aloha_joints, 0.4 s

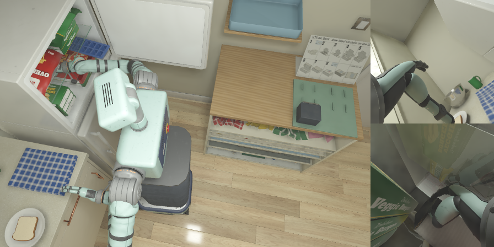R joints 22 50 -10 96 54 -15 10, 599 -319 1237, 79 27 -55, 54 13 83, 27, tips 18 37 68, 18 65 105, 9 90 106. L joints 1 64 -65 137 73 91 -101, 315 230 1114, 88 1 -47, -47 0 -88, 81, tips 13 26 94, 17 -104 94, 4 -104 95. Torso joints 438. Base. Camera -231 382 2250, 5 -44 -90, -100 -10 -1
[0.011, 1.110, -1.142, 2.396, 1.280, 1.587, -1.768, 1.00, 0.013, 0.026, 0.094, 0.017, -0.104, 0.094, 0.004, -0.104, 0.095, 0.378, 0.864, -0.174, 1.673, 0.937, -0.258, 0.177, 0.34, 0.018, 0.037, 0.068, 0.018, 0.065, 0.105, 0.009, 0.090, 0.106, 0.438, 0.000, 0.000, 0.000]

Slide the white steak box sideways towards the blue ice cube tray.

[0.012, 1.109, -1.142, 2.396, 1.281, 1.587, -1.770, 1.00, 0.013, 0.026, 0.094, 0.017, -0.104, 0.094, 0.004, -0.104, 0.095, 0.403, 0.912, -0.214, 1.619, 0.973, -0.205, 0.162, 0.34, 0.018, 0.037, 0.068, 0.017, 0.064, 0.105, 0.004, 0.090, 0.105, 0.438, 0.000, 0.000, 0.000]
